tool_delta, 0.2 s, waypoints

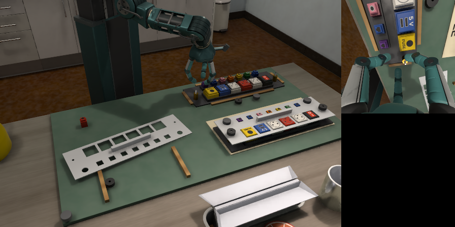R 115 614 1024, 2 100 0, -31 1 -95, 37, tips 0 -28 152, 23 13 151, -23 14 151. Base. Camera 1457, 0 61 79, 100 1 0

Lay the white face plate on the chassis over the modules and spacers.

R487566498496507483508t500497501i504503502m497502501 B500500500
